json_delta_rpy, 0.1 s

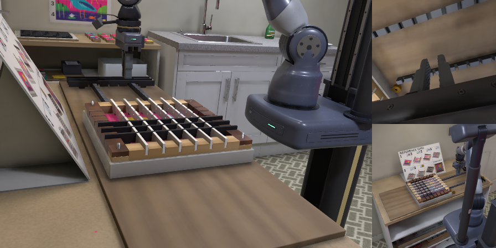R 526 -172 99, 0 0 -100, 6 -100 0, 16. Base. Camera 740 858 329, -35 -87 -34, -94 34 9

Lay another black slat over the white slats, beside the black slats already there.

{"arm": {"position": {"x": 1.4, "y": -22.9, "z": -0.9}}}
